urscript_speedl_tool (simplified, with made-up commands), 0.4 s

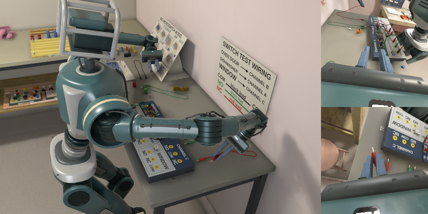R 247 830 875, -63 75 -17, -65 -41 64, 11. L -10 753 1438, 17 35 -92, -98 0 -18, 27. Base. Camera 1750, 2 57 82, 100 -3 0

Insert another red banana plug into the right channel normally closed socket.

right: speedl(in_tool([0.122, 0.051, -0.018, -0.43, -0.92, -1.35]), a=5)
right: rq_move(254)
left: speedl(in_tool([0.000, 0.000, 0.000, 0.00, 0.00, 0.00]), a=5)
left: rq_move(193)
set_base([0.000, 0.000, 0.000])
